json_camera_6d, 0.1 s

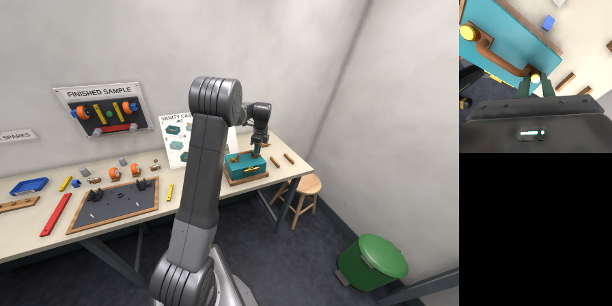R 146 -4 806, 0 79 61, 48 -54 69, 23. Base. Camera 613, 0 -79 -61
{"arm": {"position": [0.146, -0.004, 0.806], "rotation": [-0.875, -0.293, 0.386, 0.485, -0.536, 0.691], "gripper": 0.023}, "base": [0.000, 0.000, 0.000]}

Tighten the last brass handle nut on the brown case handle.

{"arm": {"position": [0.146, -0.004, 0.806], "rotation": [-0.895, -0.269, 0.356, 0.446, -0.548, 0.708], "gripper": 0.038}, "base": [0.000, 0.000, 0.000]}
